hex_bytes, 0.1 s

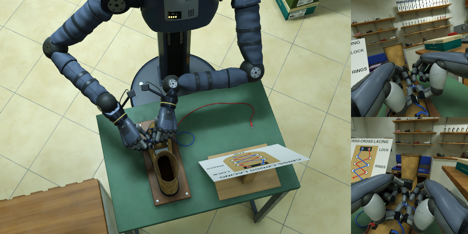R -100 1509 556, 67 73 -14, 17 -33 -93, 4, tips 16 33 106, 18 61 108, 7 43 73, -10 41 63, -22 40 58. L -89 1507 561, -39 76 -52, -21 48 85, 0, tips 18 -37 107, 21 -53 109, 7 -45 63, -10 -41 57, -21 -41 51. Base. Camera 1589, -1 92 40, 100 1 0

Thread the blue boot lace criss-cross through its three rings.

800800800800800800EE780080080080080080080080080D800800800800800800800800800800800800FFF8008008008008008008008008007FD7F17F7800800800800800800
